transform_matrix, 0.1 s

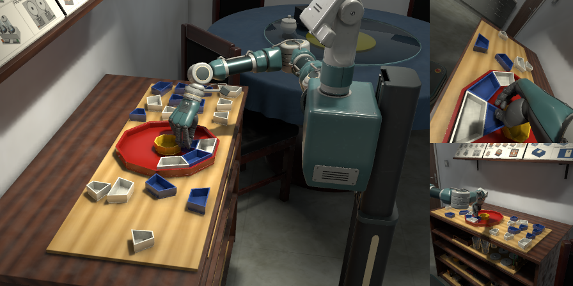R 455 -276 67, -2 -5 -100, 37 93 -5, 5, tips 14 36 124, 24 56 125, 6 57 125, -10 42 56, -22 42 51. Base. Camera 174 1240 944, 11 -86 -49, -99 -14 3
matrix: -0.929 0.370 -0.024 0.455 0.371 0.928 -0.046 -0.276 0.006 -0.052 -0.999 0.067; gripper: 0.005; thumb: 0.014 0.036 0.124; index: 0.024 0.056 0.125; middle: 0.006 0.057 0.125; ring: -0.010 0.042 0.056; little: -0.022 0.042 0.051
base: 0.000 0.000 0.000

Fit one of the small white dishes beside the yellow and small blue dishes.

matrix: -0.922 0.387 -0.022 0.471 0.388 0.921 -0.042 -0.256 0.004 -0.047 -0.999 0.088; gripper: 0.013; thumb: 0.015 0.032 0.124; index: 0.024 0.061 0.125; middle: 0.006 0.061 0.125; ring: -0.010 0.040 0.060; little: -0.021 0.040 0.054
